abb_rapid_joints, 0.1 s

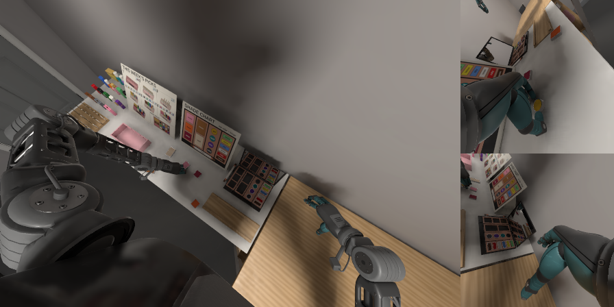R joints -17 43 -1 132 53 -68 -17, 379 -233 264, 0 1 -100, 70 71 1, 96, tips 15 -12 123, 21 106 124, 4 106 125, -13 107 122. L joints 37 76 -117 90 53 24 -29, 228 421 2, 25 10 -96, -36 93 0, 19, tips 17 -23 107, 17 -71 108, 6 -44 74, -10 -40 66. Torso joints 718. Base. Head 35 69. Camera 206 32 897, 30 21 -93, 57 -82 0
T_ROB_R: MoveAbsJ [-16.5,42.6,-1.3,131.7,52.6,-68.3,-17.3], vmax, fine, tool0;
T_ROB_R: g_MoveTo 96.0;
T_ROB_R: Set_thumb [15.0,-12.1,123.1];
T_ROB_R: Set_index [21.1,105.7,124.2];
T_ROB_R: Set_middle [4.0,106.4,125.3];
T_ROB_R: Set_ring [-12.5,106.7,121.6];
T_ROB_L: MoveAbsJ [37.4,75.6,-117.4,90.4,52.7,24.1,-29.5], vmax, fine, tool0;
T_ROB_L: g_MoveTo 19.3;
T_ROB_L: Set_thumb [16.7,-23.1,106.5];
T_ROB_L: Set_index [16.9,-71.2,108.0];
T_ROB_L: Set_middle [6.5,-43.7,73.8];
T_ROB_L: Set_ring [-10.1,-40.3,65.8];
Set_torso [718.4];
Set_base [0.0,0.0,0.0];
Set_head [34.9,68.8];

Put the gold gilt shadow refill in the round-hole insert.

T_ROB_R: Set_thumb [14.9,-12.0,123.1];
T_ROB_R: Set_index [21.1,105.6,124.2];
T_ROB_R: Set_ring [-12.6,106.7,121.6];
T_ROB_L: MoveAbsJ [36.9,74.9,-117.2,89.5,53.1,24.4,-29.7], vmax, fine, tool0;
T_ROB_L: g_MoveTo 12.6;
T_ROB_L: Set_thumb [17.7,-28.1,106.5];
T_ROB_L: Set_index [17.9,-66.2,108.1];
T_ROB_L: Set_middle [6.5,-43.7,73.6];
T_ROB_L: Set_ring [-10.1,-40.2,65.8];
Set_base [0.0,-0.1,0.0];
